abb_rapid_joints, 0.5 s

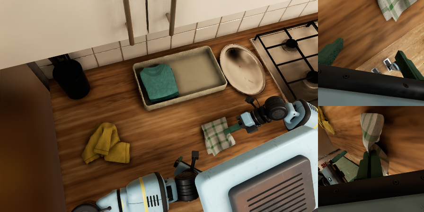R joints 105 50 -67 110 111 -62 55, 488 -94 976, 0 75 -66, -1 -66 -75, 3. L joints 136 46 -95 142 -104 66 -124, 394 86 965, 36 -37 -85, -72 -70 0, 110. Torso joints 364. Base. Camera 253 279 1944, 40 -13 -91, -29 -96 1
T_ROB_R: MoveAbsJ [104.7,49.7,-66.9,110.1,111.1,-62.3,54.8], vmax, fine, tool0;
T_ROB_R: g_MoveTo 3.0;
T_ROB_L: MoveAbsJ [136.0,46.2,-95.0,141.9,-103.7,65.9,-124.4], vmax, fine, tool0;
T_ROB_L: g_MoveTo 110.0;
Set_torso [363.8];
Set_base [0.0,0.0,0.0];

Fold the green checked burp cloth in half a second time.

T_ROB_R: MoveAbsJ [99.9,54.2,-65.6,109.9,113.3,-61.9,47.9], vmax, fine, tool0;
T_ROB_R: g_MoveTo 4.4;
Set_base [-0.1,-0.1,0.0];
